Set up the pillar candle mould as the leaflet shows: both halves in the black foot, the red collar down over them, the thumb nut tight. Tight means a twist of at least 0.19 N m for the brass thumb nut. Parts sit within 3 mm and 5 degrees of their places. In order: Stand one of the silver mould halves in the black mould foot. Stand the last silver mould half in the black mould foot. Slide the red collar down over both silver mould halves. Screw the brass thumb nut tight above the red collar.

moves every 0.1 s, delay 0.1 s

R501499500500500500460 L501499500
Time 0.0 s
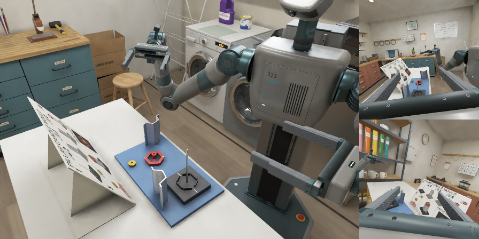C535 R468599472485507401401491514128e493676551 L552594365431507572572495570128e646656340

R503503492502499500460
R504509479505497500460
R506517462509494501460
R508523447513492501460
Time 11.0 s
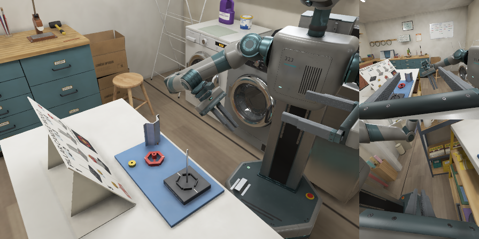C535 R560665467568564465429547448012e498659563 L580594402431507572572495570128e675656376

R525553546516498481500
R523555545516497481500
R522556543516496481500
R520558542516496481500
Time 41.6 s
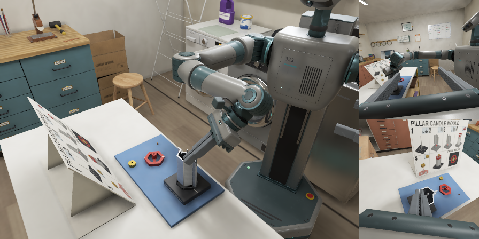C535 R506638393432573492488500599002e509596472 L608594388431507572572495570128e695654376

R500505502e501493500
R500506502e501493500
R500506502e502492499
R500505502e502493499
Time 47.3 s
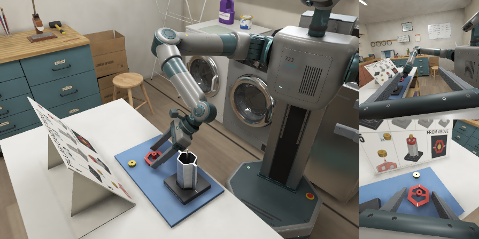C535 R476670431431572494492500600085e490586506 L608594388431507572572495570128e695654376

R500499501500500500460
R500499501500500500490
R500499501500500500490
R500499501500500500490
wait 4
R501486501500498500500e501489503
R502473500500496500500
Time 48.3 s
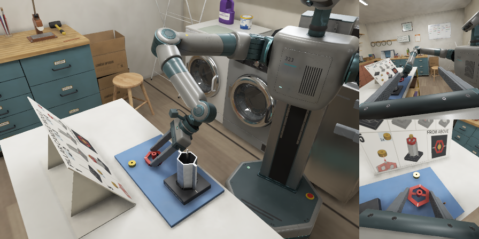C535 R476670431431572495492499600067e490586505 L608594388431507572572495570128e695654376

R504463498500489500500
R505460496500483500500
R506462494500478500500
R507463492500475500500
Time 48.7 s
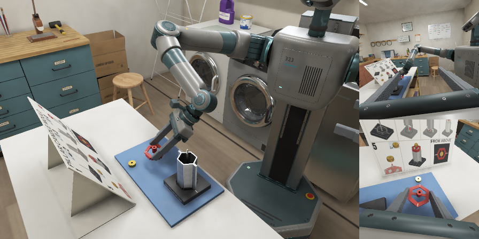C535 R477660430432572487480499598067e489580510 L608594388431507572572495570128e695654376

R509465491499474500500e495483535
R510467490499474500500
R510468490500474500500
R510469490500474500500
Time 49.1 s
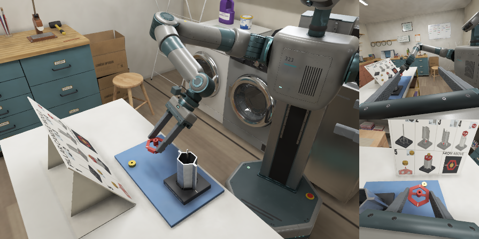C535 R479650427438572469455500589067e488574521 L608594388431507572572495570128e695654376

R511470490500474500500
R511471490500473500500e497494533
R511472491499473500500e498494533
R511472491499473499500
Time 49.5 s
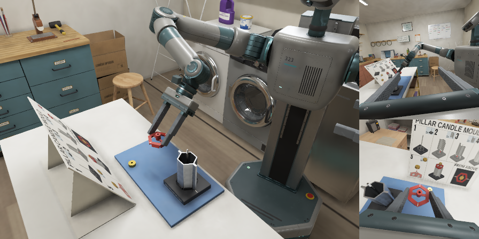C535 R482641424449572454432499573067e487572531 L608594388431507572572495570128e695654376

R511472491499474499500
R511472491500474500500
R511472490500474500500
R512473490500473500500
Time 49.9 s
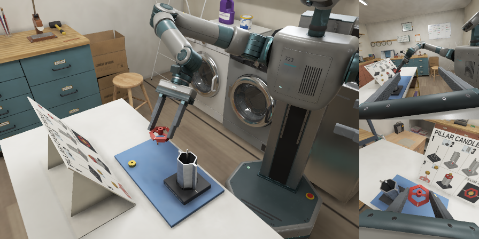C535 R485633421464573441414500552067e487570541 L608594388431507572572495570128e695654376

R512473490499473500500e501497514
R512473489499473500500
R513474488499474500500
R515475487499474500500
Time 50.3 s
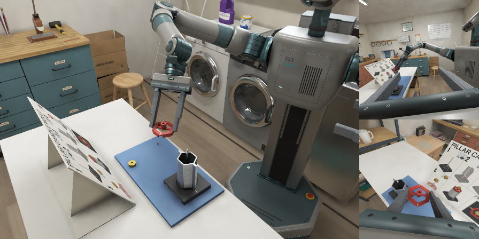C535 R489626417482573434403500526067e487569546 L608594388431507572572495570128e695654376

R517477485499474500500
R519480484499474500500
R521484482499473500500
R522489481499473500500
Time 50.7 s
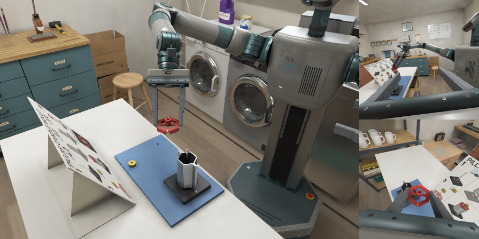C535 R494619413501573431400500499067e487570545 L608594388431507572571495570128e695654376

R524495479499473500500
R525500478499473500500
R525506478499473500500
R525510479499474500500e500519459
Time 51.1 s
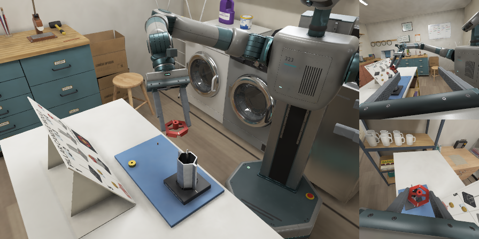C535 R500618406520572434404500471067e486574537 L608594388431507572571495570128e695654376

R523516480499474500500e501521459
R521520483499476500500
R516525488500482500500
R510525493500488500500
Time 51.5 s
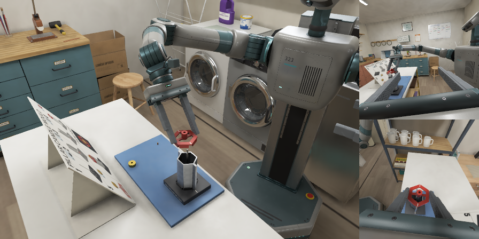C535 R507623400537572442416500446067e485580525 L608594388431507572571495570128e695654376

R505519497
R502511500
hold
hold
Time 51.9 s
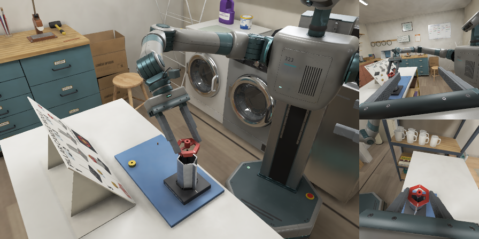C535 R508629398541572445420500440067e485585521 L608594388431507572572495570128e695654376

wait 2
R501500501
R501502502499500500500
R501504502
R500506502
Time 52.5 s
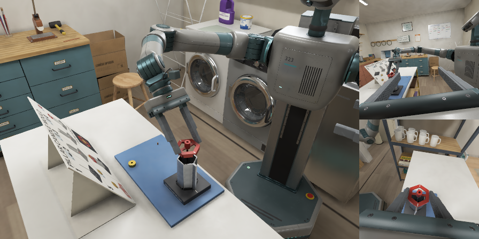C535 R509629398541572445420500440067e485585521 L608594388431507572572495570128e695654376

R500506501
R501506501
R501506501
R501507501
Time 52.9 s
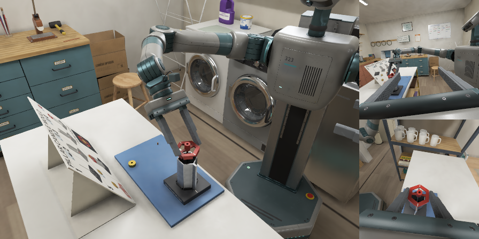C535 R509632398542572444420500440067e485587521 L608594388431507572572495570128e695654376

R500507501
R500507501
R500507501
R501506501
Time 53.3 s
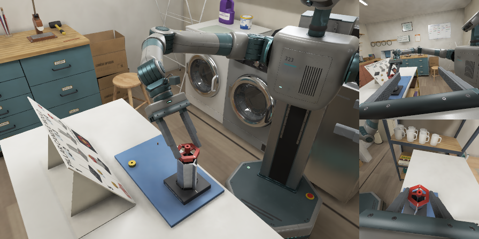C535 R509634398541572444420500440067e485588521 L608594388431507572572495570128e695654376

R501506501
R501506501
R500506501
R500507501
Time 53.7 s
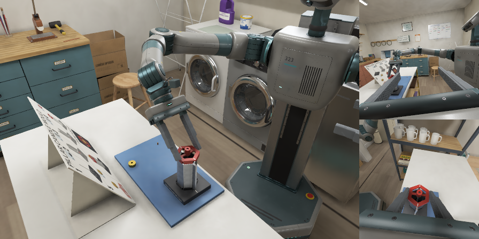C535 R509636398541572444420500440067e484589521 L608594388431507572572495570128e695654376

R500507501
R501507502
R501506502
R501506501
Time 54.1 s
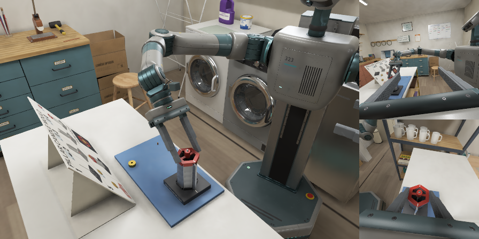C535 R509639398542572444420500440067e484590521 L608594388431507572572495570128e695654376

R501505501
hold
hold
hold
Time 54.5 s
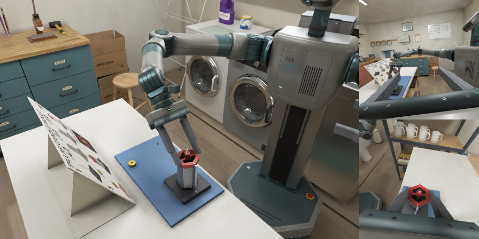C535 R509640398542572444420500440067e484591521 L608594388431507572572495570128e695654376

R500500501500500501516
hold
hold
hold
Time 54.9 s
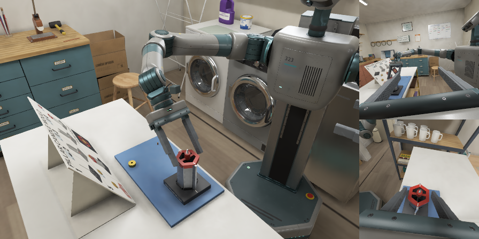C535 R509641398541572444420499440083e484591521 L608594388431507572572495570128e695654376

R499492504
R494482509
R484471516501499501500
R471463523504496505500e502480505
R458464527507492509500e505476497
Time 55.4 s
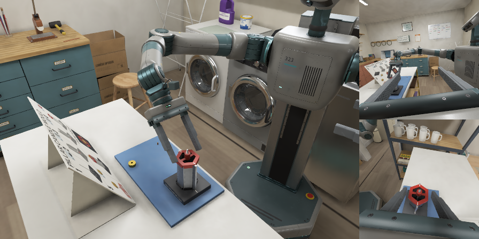C535 R507637400541572444420499440083e484590523 L608594388431507572572495570128e695654376

R448469530510489513500e508473489
R444482530512488515500
R442495529513487516500
R444510528513487517500
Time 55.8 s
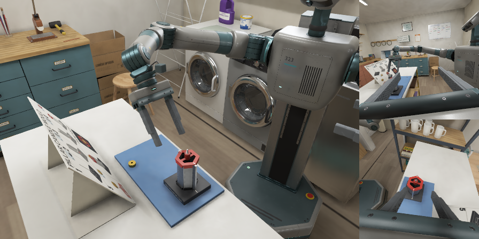C535 R493628408537581454426496433083e485582522 L608594388431507572571495570128e695654376

R449523525513486517500
R454535523513486518500
R459543520514486518500
R462549519514486518500
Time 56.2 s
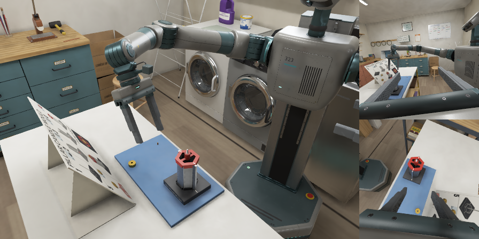C535 R477632416528591470437494422083e487581516 L608594388431507572571495570128e695654376

R463553518514486518500e507510474
R464555518513487518500
R467556517512487517500
R472552514511489515500
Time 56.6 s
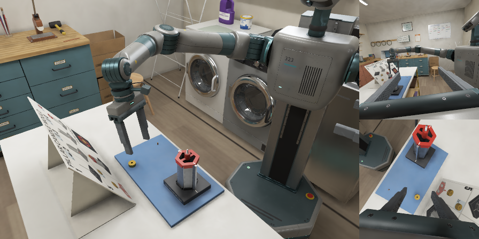C535 R465648421514598487451496413083e489583509 L608594388431507572571495570128e695654376

R481546510509491512500
R489533506506494508500
hold
R499508502
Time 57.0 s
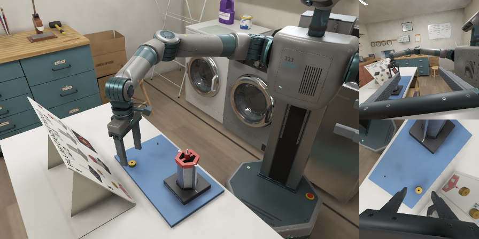C535 R458663425502600498460499408083e489588505 L608594388431507572571495570128e695654376

hold
hold
hold
R501507501500500500463
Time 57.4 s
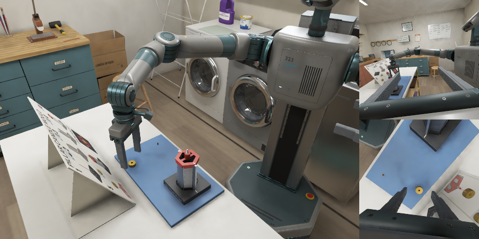C535 R458665425500600499462499408083e489589505 L608594388431507572572495570128e695654376

R501515501
R501520501
R501519501
R500513501
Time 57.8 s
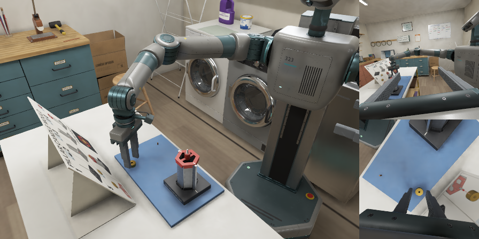C535 R458670425500600500462500408046e489591504 L608594388431507572572495570128e695654376

hold
hold
R501500501
hold
hold
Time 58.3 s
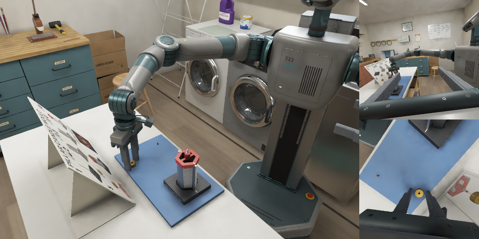C535 R458672425500600499462500408046e489593504 L608594388431507572572495570128e695654376

hold
R501499501500500500460
R501499501500500500460
R501499501500500500465
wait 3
R502485501500499500500
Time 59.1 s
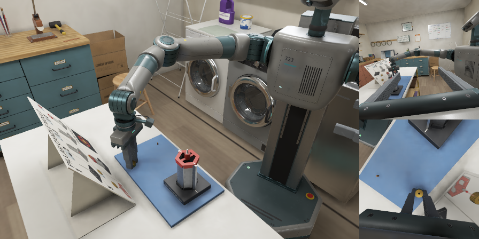C535 R458672425500600500462500408024e489593504 L608594388431507572572495570128e695654376

R505471499500497500500
R514456494499491500500
R525448489500485500500
R535448484500479500500
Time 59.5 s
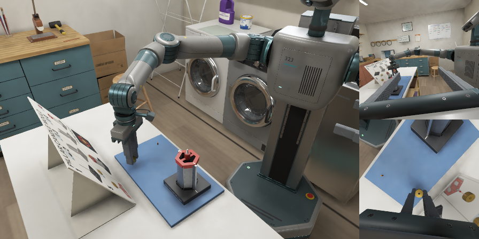C535 R460664424500600499466499406024e489590505 L608594388431507572572495570128e695654376

R541451481500476500500e513472485
R544457480500475500500e514474483
R545460480500475500500e514478482
R545462480500475500500
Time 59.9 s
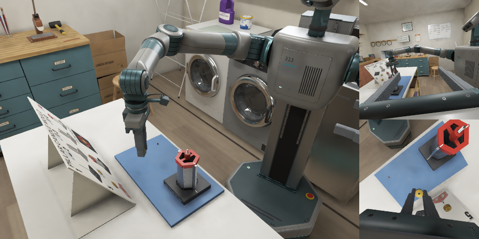C535 R471650418500600499490499401024e492581502 L608594388431507572572495570128e695654376

R545463480500475500500
R545464480500474500500
R545464480500474500500
R546462479500474500500
